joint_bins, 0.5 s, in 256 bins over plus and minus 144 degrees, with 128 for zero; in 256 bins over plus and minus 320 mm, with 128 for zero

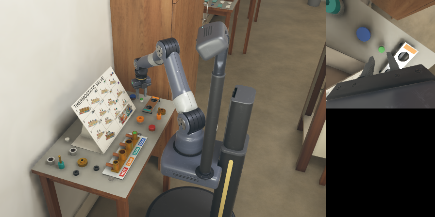R joints 39 44 79 0 57 5, 449 -309 54, 0 0 -100, -69 -73 0, 37. Torso joints 485. Base. Camera -205 1280 1218, 25 -77 -59, -95 -32 3

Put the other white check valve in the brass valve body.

129 130 126 128 128 129 86 128 128 128 128
